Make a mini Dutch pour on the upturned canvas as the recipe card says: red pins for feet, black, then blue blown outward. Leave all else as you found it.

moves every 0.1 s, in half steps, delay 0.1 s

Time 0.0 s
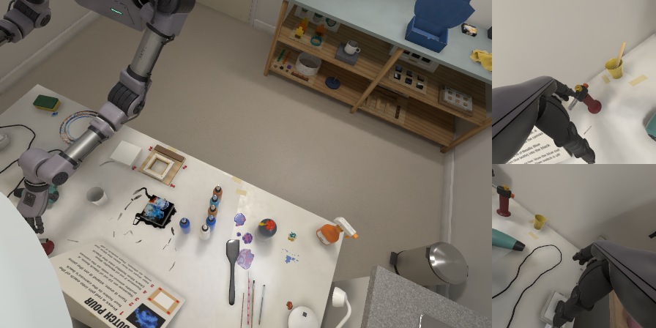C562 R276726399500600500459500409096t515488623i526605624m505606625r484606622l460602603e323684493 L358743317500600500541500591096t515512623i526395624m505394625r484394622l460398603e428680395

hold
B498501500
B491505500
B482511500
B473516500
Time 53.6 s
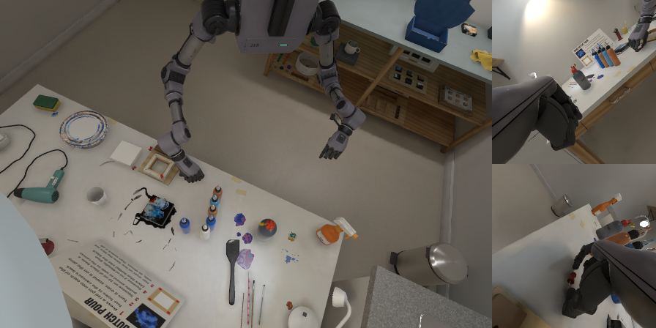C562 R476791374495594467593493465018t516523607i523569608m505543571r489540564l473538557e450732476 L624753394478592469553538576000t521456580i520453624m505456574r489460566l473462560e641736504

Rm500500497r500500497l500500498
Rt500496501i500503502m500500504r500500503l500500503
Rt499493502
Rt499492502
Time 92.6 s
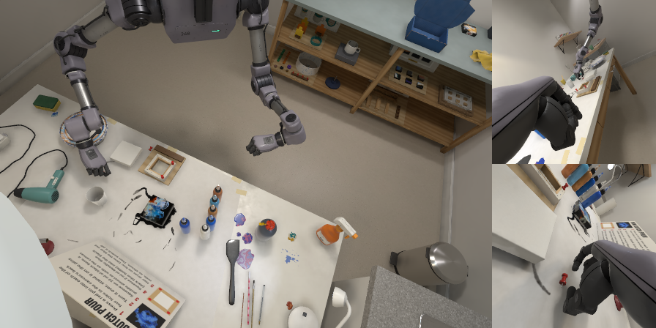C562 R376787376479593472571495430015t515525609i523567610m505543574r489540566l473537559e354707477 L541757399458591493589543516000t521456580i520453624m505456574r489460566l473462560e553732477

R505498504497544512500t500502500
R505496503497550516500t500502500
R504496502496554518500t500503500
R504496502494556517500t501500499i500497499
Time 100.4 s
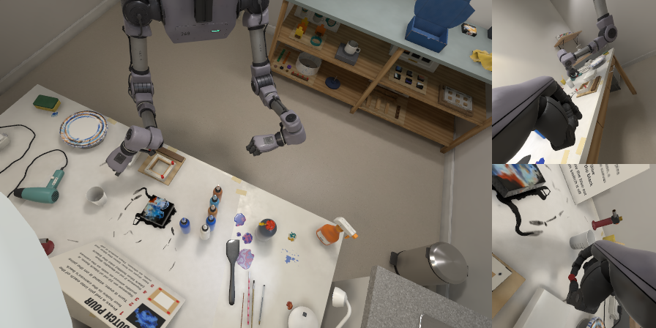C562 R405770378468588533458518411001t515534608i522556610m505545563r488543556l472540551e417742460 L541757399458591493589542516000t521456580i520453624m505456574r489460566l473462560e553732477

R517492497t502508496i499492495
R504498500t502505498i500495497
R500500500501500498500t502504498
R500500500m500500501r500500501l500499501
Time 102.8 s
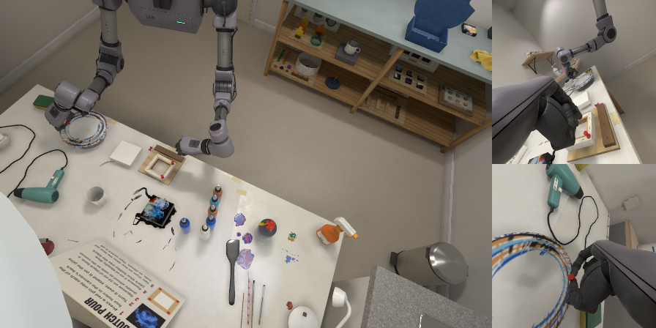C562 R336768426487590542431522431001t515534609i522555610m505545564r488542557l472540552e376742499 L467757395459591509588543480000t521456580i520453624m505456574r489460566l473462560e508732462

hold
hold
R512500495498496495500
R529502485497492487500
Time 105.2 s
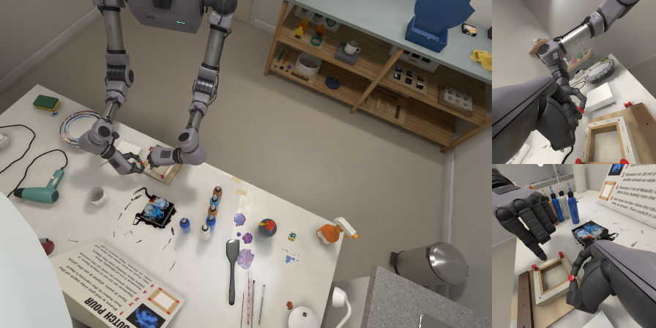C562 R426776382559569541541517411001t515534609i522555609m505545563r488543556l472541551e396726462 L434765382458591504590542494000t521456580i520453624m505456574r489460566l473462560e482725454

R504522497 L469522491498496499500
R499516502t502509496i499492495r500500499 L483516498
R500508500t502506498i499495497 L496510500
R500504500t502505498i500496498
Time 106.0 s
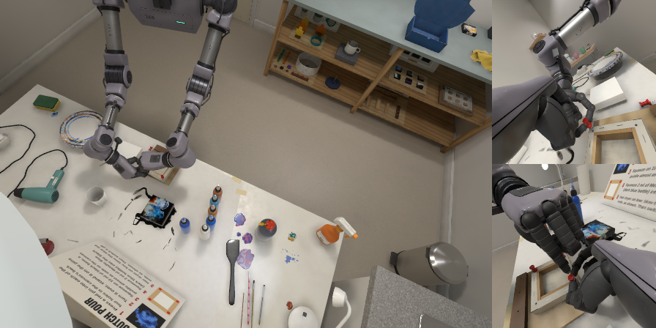C562 R427780381560569540542515411001t515534609i522555610m505545564r488543556l472540551e395726461 L428770380458591502591542496000t521456580i520453624m505456574r489460566l473462560e480723453

R503502499 L497508501
R504504497 L497512501
R504504497 L498514499
R502502496 L500512500
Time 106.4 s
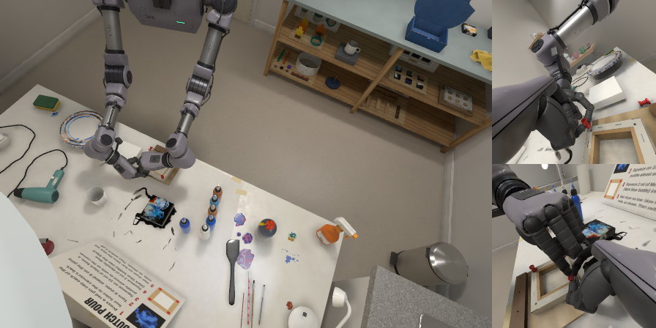C562 R427781381560569541542515411001t515534609i522555610m505545564r488542557l472540552e395725460 L427772380458591502591542496000t521456580i520453624m505456574r489460566l473462560e480722453

R501502498 L500506500
L500504500
hold
hold
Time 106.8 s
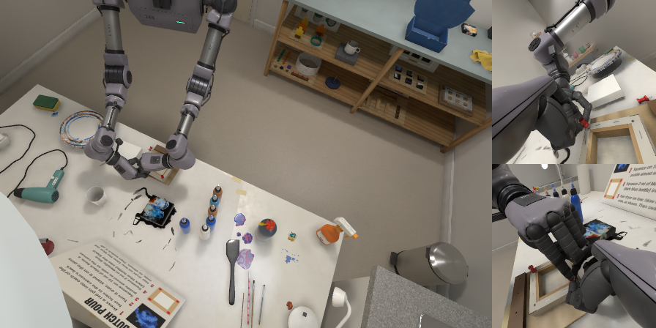C562 R427781381560569540542515411001t515534609i522555610m505545564r488542557l472540552e395725460 L427773380458591502591542496000t521456580i520453624m505456574r489460566l473462560e480722452

hold
L500502500
R501502498 L502504501
R501504498 L503504499
L501506498
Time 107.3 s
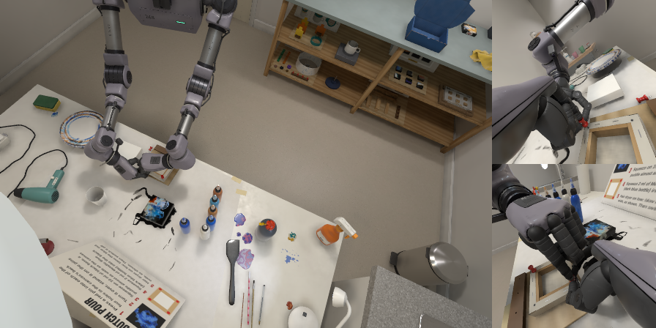C562 R427781380560569540542515411001t516534609i522555610m505545564r488542557l472540552e395725460 L428774380458591502591542496000t521456580i520453624m505456574r489460566l473462560e480722452

R500502500 L500506500
L502506501
hold
hold
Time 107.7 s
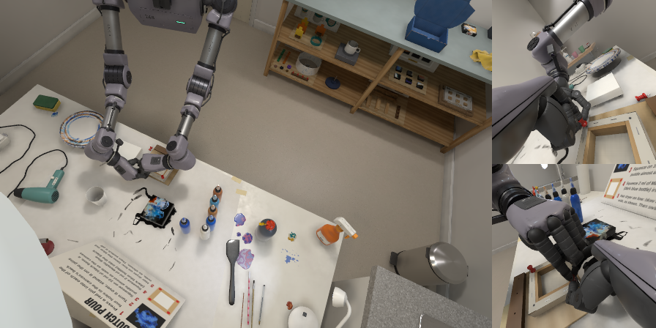C562 R427782380560569540542515411001t516534609i522555610m505545564r488542557l472540552e395724459 L428775380458591502591542496000t521456580i520452625m505456574r489460566l473462560e481722452

hold
R499502502 L501506503
L501508503
L501510503
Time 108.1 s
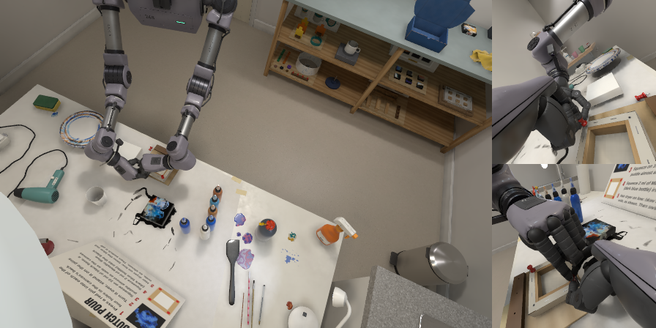C562 R427782380560569540542515411001t515534609i522555610m505545564r488542557l472540552e395725460 L428775380458591502591542496000t521456580i520452625m505456574r489460566l473462560e481722452

R500502500 L501510503
Li500502499
Li500503499
hold
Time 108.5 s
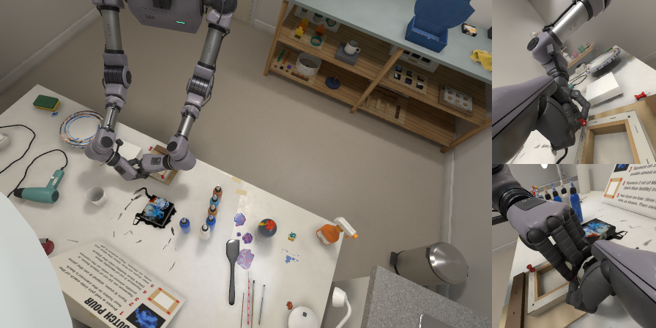C562 R427782380560569540542515411001t515534609i522555610m505545564r488542557l472540552e395724459 L428775380458591502590542496000t521456580i521451625m505456574r489460566l473462560e481722452

hold
Rt501503499i500498499 L502512505i500504499
Rt499500500i500499500 L504514506
R502502501t500499500i500501500 L505518504
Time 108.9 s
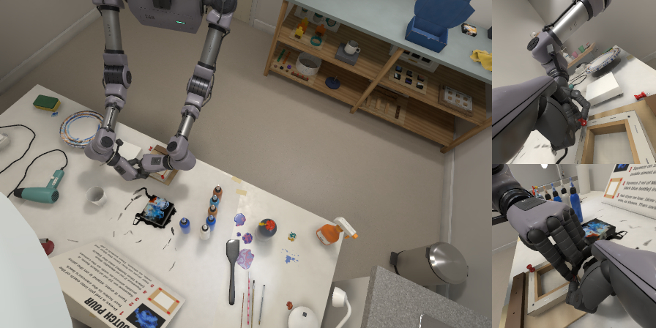C562 R427782380560569540542515411001t515534609i522555610m505545564r488542557l472540552e395724459 L428775380457590502590543496000t521456580i521451625m505456574r489460566l473462560e481722452

L505518504i500505498
R502500501t501499500i500502500
Rt501498500i500502500 Li500505498
Rt501495499i501505500
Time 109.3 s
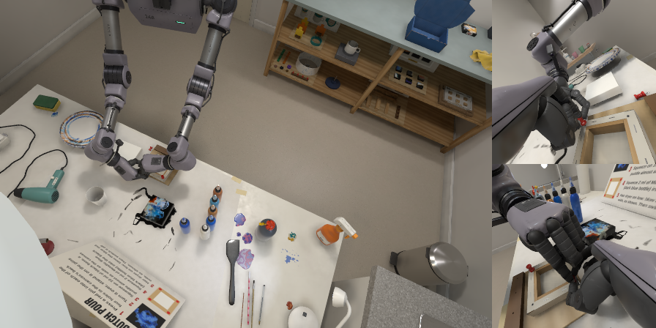C562 R427782380560569540542515411004t515532609i522557610m505545564r488542557l472540552e395724459 L428776380457590502590543496000t521456580i521450626m505456574r489460566l473462560e481722452

Rt501493500i501508500m500499505r500499504l500499504 Li499506498
Rt501494499m500499507r500498506l501498505 L505516504i499508497
Rt500498499m500499507r500498506l500498505 Li499508497
Rt500502499m500500505r500499505l500499504 Li499509497
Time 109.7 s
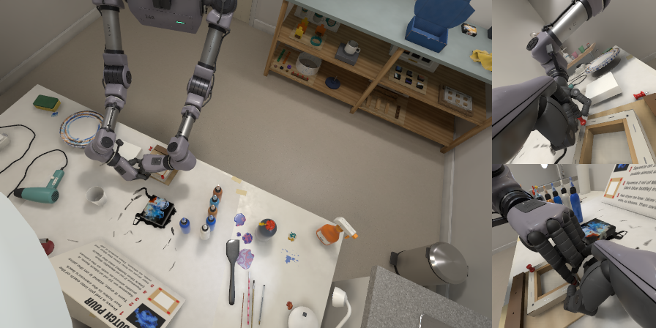C562 R427782380560569540542515411014t516525609i522564610m505544569r489540561l473538556e395724459 L428776380457590502590543496000t521456580i521449626m505456574r489460566l473462560e481722452

R500500504t500503500m500500503 Li499511496
Rm500500502r500500502
R501502503l500500501 Li499511496
hold
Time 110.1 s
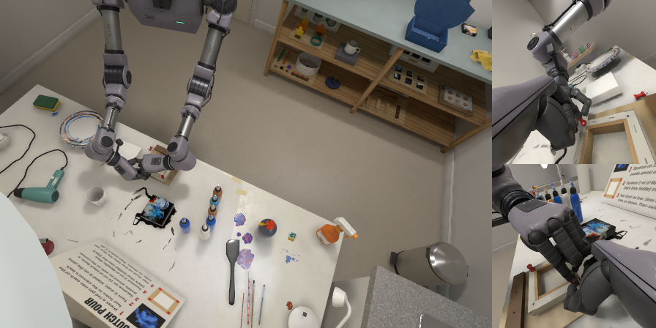C562 R427782381560569540542515411012t516528608i523565610m505543574r489540565l473537559e395725460 L428776380457590502590543496000t521456580i520452625m505456574r489460566l473462560e481722452

hold
L506518505i499509496
L506520505
L507522504
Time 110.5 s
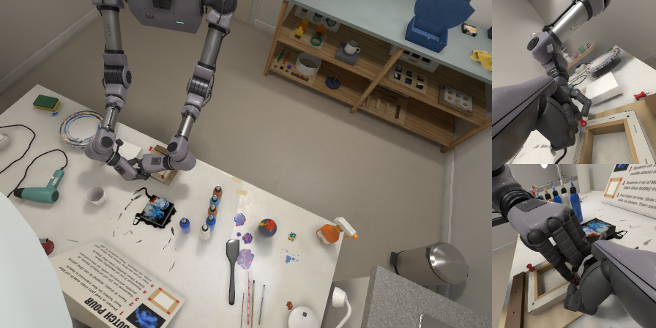C562 R427782380560569540542515411011t516528608i523565610m505543574r489540566l473537559e395725460 L428777380457590502590543496000t521456580i520454624m505456574r489460566l473462560e481722452

L507522504i499509496
L508524506
L507526508
Li499509496
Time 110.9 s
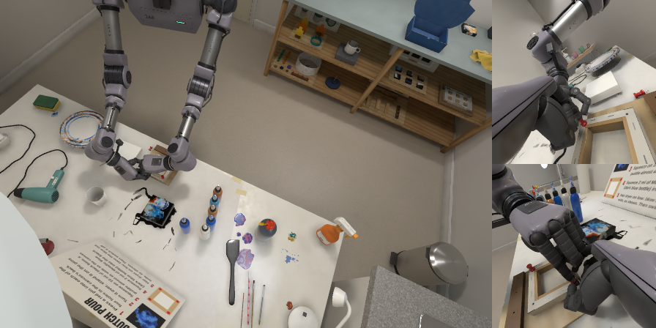C562 R427782380560569540542515411011t516528608i523565610m505543574r489540566l473537559e395724460 L428777380457590502590543496000t521456580i520452625m505456574r489460566l473462560e481722451

L505526507i499510496
hold
hold
R499496502t499498500i500502500 L503522508
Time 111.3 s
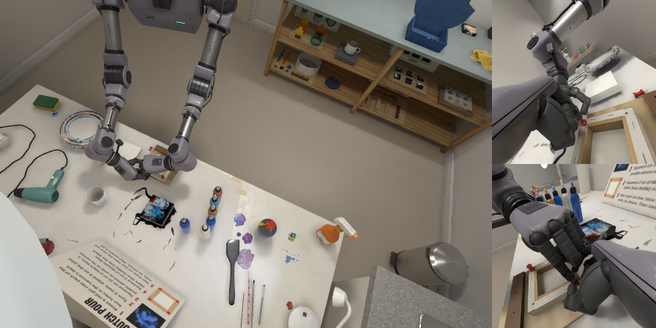C562 R427782380560569540542515411011t516528608i523565610m505543574r489540566l473537559e395725460 L428777380457590502590543496000t521456580i520453625m505456574r489460566l473462560e482722451

R497490501i500503500 L502516505i499509496
R495476497t500498500i500502500 L498502504
R493460496 L499484502i499509496
R494438495 L513466504i499509496
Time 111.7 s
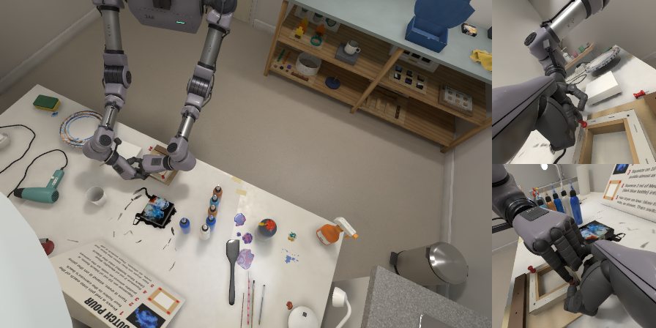C562 R426777380560569540542515411015t516526608i523567610m505543574r489540566l473537559e395725460 L428776380458591502591542496000t521457581i520458623m505456574r489460566l473462560e481722452

R494420495 L535454506i500502499
R495404496 L563458513i500499501
R500398500 L583462516i500498501
R502394501 L597466521i500498501
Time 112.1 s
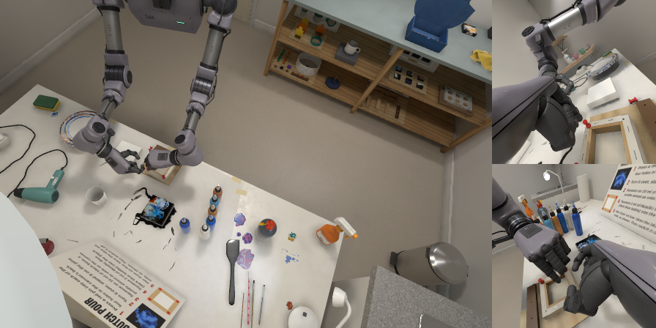C562 R425757379560569540542515410015t516526608i523567610m505543574r489540566l473537559e396726461 L440766383458591501591542496000t521456580i520457623m505456574r489460566l473462560e487728457

R503396499 L601468521i500496502
R501400498 L596472518
R499404497 L590472517
R500428500 L569478514
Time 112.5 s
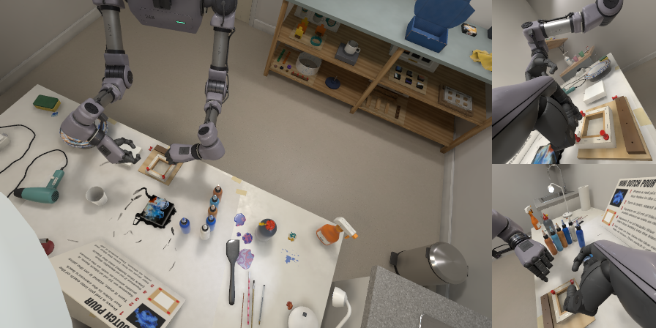C562 R425735379560569540542515410015t516526608i523567610m505543574r489540566l473537559e397723458 L461759387458591501591542496000t521456580i520455624m505456574r489460566l473462560e503732461

R500456500 L542488510
R499478502 L520496505
hold
L502500501
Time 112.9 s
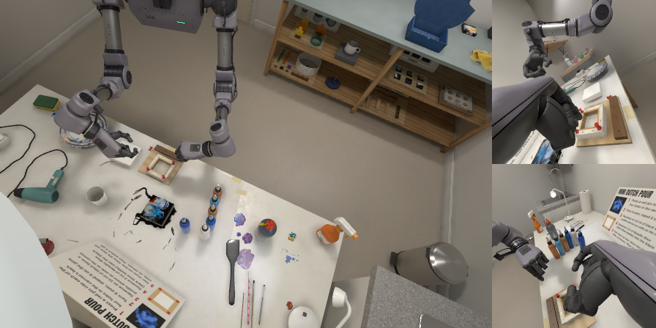C562 R425729379560569540542515411015t516526608i523567610m505543574r489540566l473537559e397721456 L467758388458591502591542496000t521456580i520455624m505456574r489460566l473462560e509732462

hold
L500500500
hold
R499500497
hold
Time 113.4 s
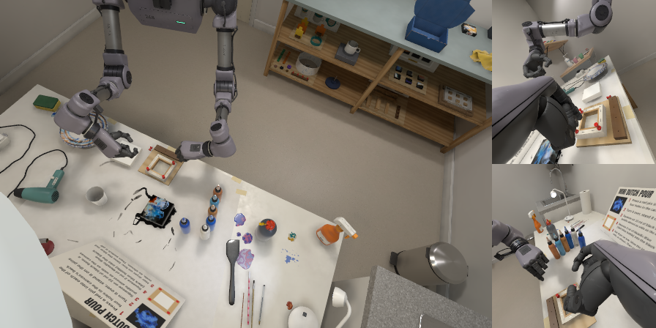C562 R425729379560569540542515411015t516526608i523567610m505543574r489540566l473537559e397721456 L467757388458591502591542496000t521456580i520455624m505456574r489460566l473462560e509732462

hold
hold
B500502500
B502507501
B503515502
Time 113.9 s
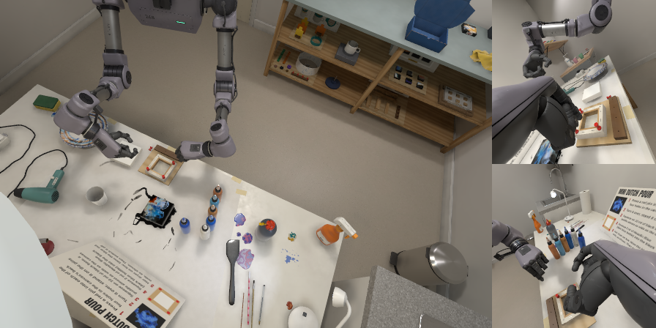C562 R425729379560569540542515411015t516526608i523567610m505543574r489540566l473537559e398721455 L467757388458591502591542496000t521456580i520455624m505456574r489460566l473462560e510732462

R504500497 B505523503
B506531504
B508539505
B509545505
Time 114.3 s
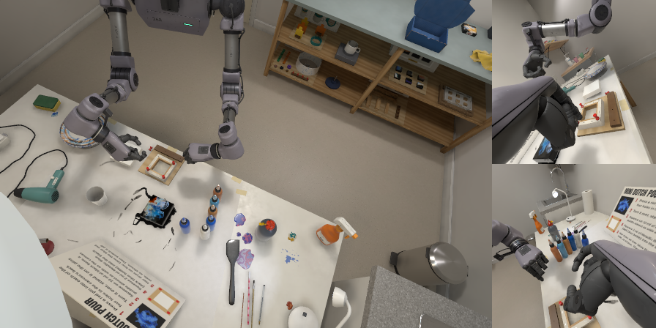C562 R438729375560569541543515411015t516526608i523567610m505543574r489540566l473537559e411721451 L479757385458591501591542497000t521456580i520455624m505456574r489460566l473462560e523732459

B511551506
B511555506
B512560507
B513564508
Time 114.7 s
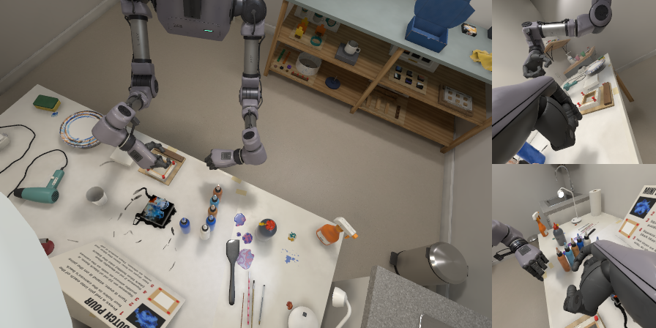C562 R463729369559569542545515412015t516526608i523567610m505543574r489540566l473537559e436721444 L504757379458591501591542499000t521456580i520455624m505456574r489460566l473462560e548732454

B513566508
B513568508
B514569508
B514567508
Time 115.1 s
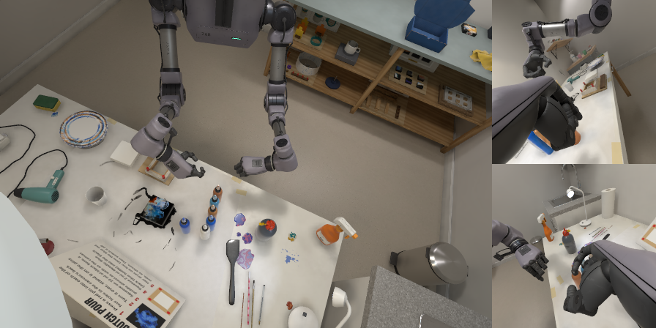C562 R496729361558569544547515413015t516526608i523567610m505543574r489540566l473537559e467721435 L537757373458591500591542501000t521456580i520455624m505456574r489460566l473462560e579732448

B514568508
B513565508
B512564508
B512559507
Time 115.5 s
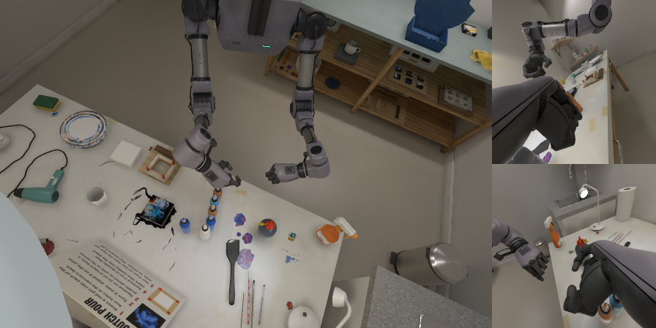C562 R529729354557569545549515414015t516526608i523567610m505543574r489540566l473537559e498721428 L570757367458591498591542503000t521456580i520455624m505456574r489460566l473462560e609732444

B511554506
B510548506
B508542505
B507535504
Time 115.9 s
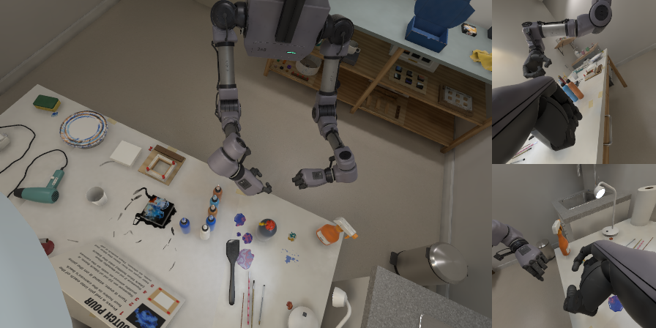C562 R554729349556569546551515415015t516526608i523567610m505543574r489540566l473537559e521721423 L595757363458591498591542505000t521456580i520455624m505456574r489460566l473462560e632732441

B506528503
B505521503
B502512502
B501505501
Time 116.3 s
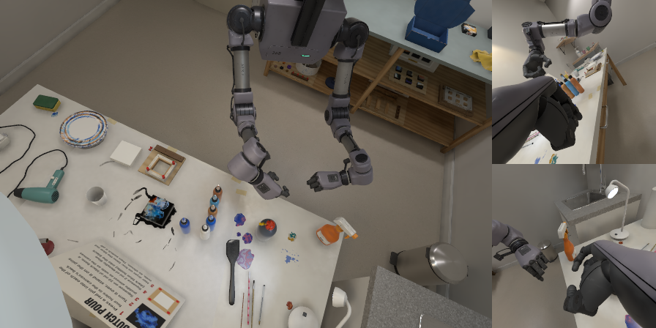C562 R568729347556569547552515416015t516526608i523567610m505543574r489540566l473537559e531721421 L608757361458591497591542506000t521456580i520455624m505456574r489460566l473462560e642732439

hold
hold
hold
hold
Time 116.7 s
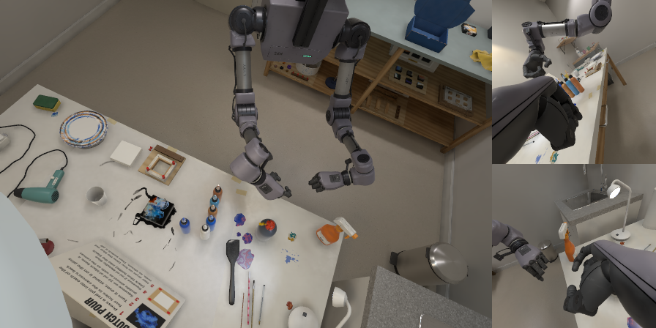C562 R567729347556569547552515416015t516526608i523567610m505543574r489540566l473537559e531721421 L608757361458591497590542506000t521456580i520455624m505456574r489460566l473462560e642732439

R488504507498502504500
R469510514498504508500
R447518525498508513500
R428526534497512516500
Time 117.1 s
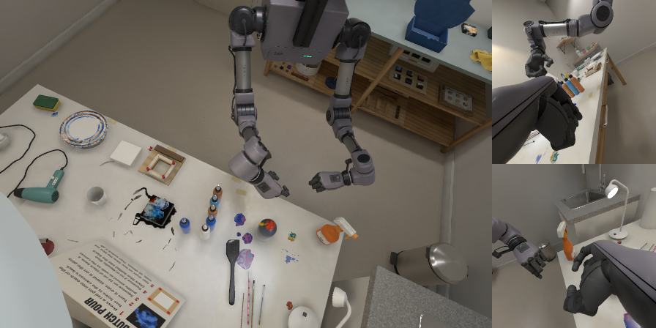C562 R563730349554571545549516414015t516526608i523567610m505543574r489540566l473537559e528724424 L608757361458591497591542506000t521456580i520455624m505456574r489460566l473462560e642732439

R416530539496514518500
R413532542495514520500
R411532541496514522500
R413532542497514521500
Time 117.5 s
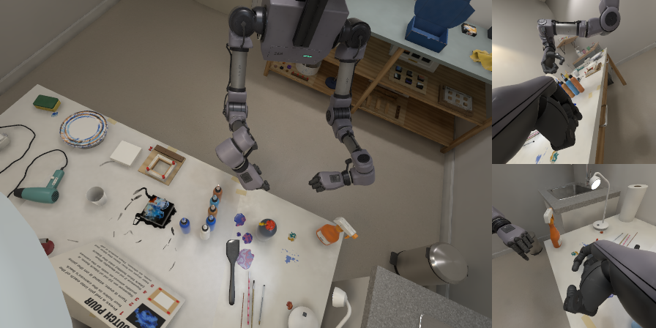C562 R544737358547580536537519409015t516526608i523567610m505543574r489540566l473537559e518733435 L608757361458591497591542506000t521456580i520455624m505456574r489460566l473462560e642732439

R410532543497514521500
R410532543497514521500
R410532543494514522500
R410532543494514522500
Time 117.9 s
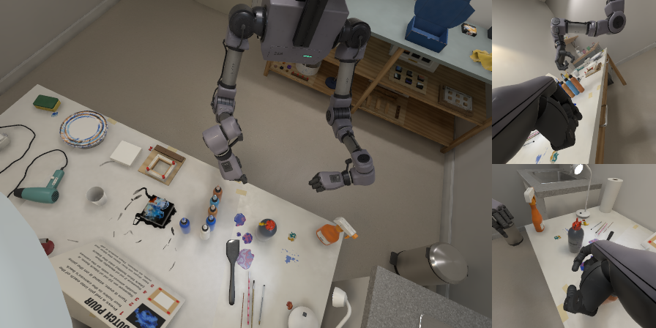C562 R524744367538588528523521405015t516526608i523567610m505543574r489540566l473537559e502737449 L608757361458591497591542506000t521456580i520455624m505456574r489460566l473462560e642732439

R410532543496516522500
R411532541496516522500
R411534541495514520500
R410534543495514520500
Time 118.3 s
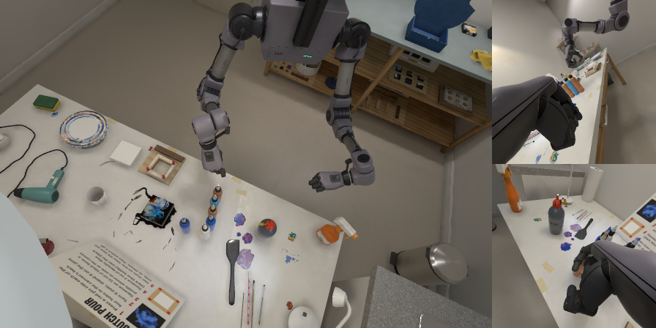C562 R504752376525594521508519402015t516526608i523567610m505543574r489540566l473537559e483735465 L608757361458591497591542506000t521456580i520455624m505456574r489460566l473462560e642732439

R410532543496514522500
R413532542496514522500
R413534542494516522500
R411534541494516522500
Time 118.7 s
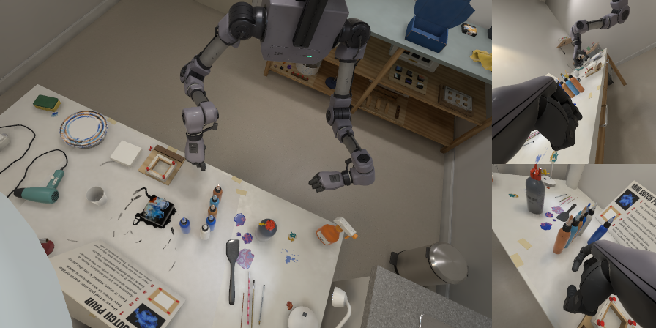C562 R484759385512598515495516401015t516526608i523567610m505543574r489540566l473537559e465725482 L608757361458591497591542506000t521456580i520455624m505456574r489460566l473462560e642732439

R410534543494516522500
R413534542495514520500
R411534541494514522500
R412532539494514522500
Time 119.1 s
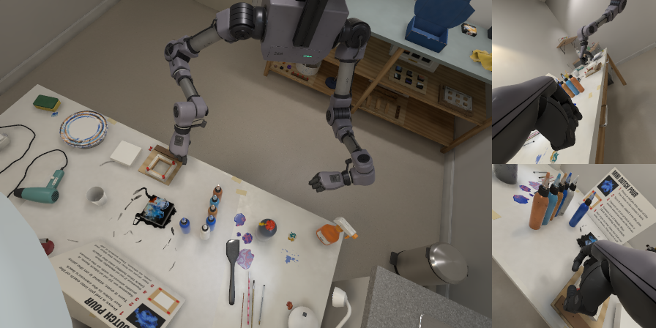C562 R464766394497599511481510402015t516526608i523567610m505543574r489540566l473537559e450707494 L608757361458591497591542506000t521456580i520455624m505456574r489460566l473462560e642732439

R414534540494516522500
R413534542494516522500
R413534542495514520500
R411534541496514522500
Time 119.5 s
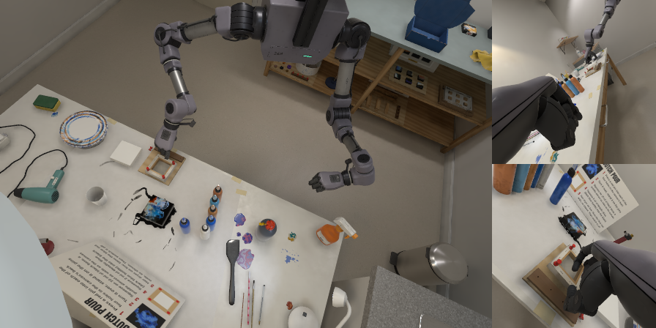C562 R444774403483598508469502405015t516526608i523567610m505543574r489540566l473537559e444695498 L608757361458591497591542506000t521456580i520455624m505456574r489460566l473462560e642732439

R414532538494514522500
R424532536495514520500
R441524529497512514500
R464514518498508508500
